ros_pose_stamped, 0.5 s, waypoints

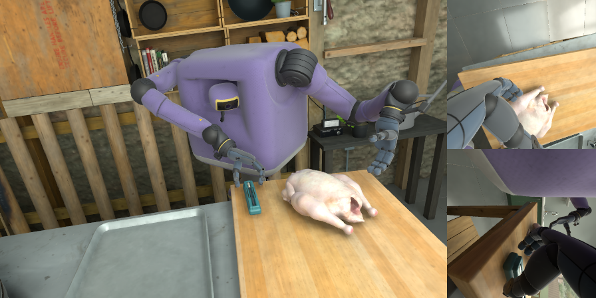R 297 202 967, 53 48 -70, -67 74 0, 59, tips 17 3 106, 26 78 107, 7 78 107. L 173 534 1075, 93 -28 -22, 21 -6 98, 83, tips 17 11 104, 26 -92 106, 7 -92 106. Camera 967 707 1448, -69 -61 -39, -62 77 -11
right_pose: {position: {x: 0.2969, y: 0.2020, z: 0.9672}, orientation: {x: -0.332, y: 0.859, z: 0.139, w: 0.363}}
right_gripper: {position: 0.0594}
right_thumb: {thumb_x: 0.0168, thumb_y: 0.0027, thumb_z: 0.1061}
right_index: {index_x: 0.0263, index_y: 0.0777, index_z: 0.1067}
right_middle: {middle_x: 0.0072, middle_y: 0.0777, middle_z: 0.1067}
left_pose: {position: {x: 0.1734, y: 0.5339, z: 1.0753}, orientation: {x: 0.625, y: 0.466, z: 0.371, w: 0.504}}
left_gripper: {position: 0.0826}
left_thumb: {thumb_x: 0.0167, thumb_y: 0.0109, thumb_z: 0.1039}
left_index: {index_x: 0.0263, index_y: -0.0923, index_z: 0.1064}
left_middle: {middle_x: 0.0072, middle_y: -0.0923, middle_z: 0.1064}

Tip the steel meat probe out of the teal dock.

right_pose: {position: {x: 0.2972, y: 0.2023, z: 0.9599}, orientation: {x: -0.332, y: 0.859, z: 0.139, w: 0.363}}
right_gripper: {position: 0.0521}
right_thumb: {thumb_x: 0.0168, thumb_y: 0.0057, thumb_z: 0.1060}
right_index: {index_x: 0.0263, index_y: 0.0727, index_z: 0.1066}
right_middle: {middle_x: 0.0072, middle_y: 0.0727, middle_z: 0.1066}
left_pose: {position: {x: 0.1731, y: 0.5340, z: 1.0749}, orientation: {x: 0.624, y: 0.467, z: 0.371, w: 0.504}}
left_thumb: {thumb_x: 0.0170, thumb_y: 0.0108, thumb_z: 0.1042}
left_index: {index_x: 0.0263, index_y: -0.0919, index_z: 0.1056}
left_middle: {middle_x: 0.0072, middle_y: -0.0919, middle_z: 0.1056}
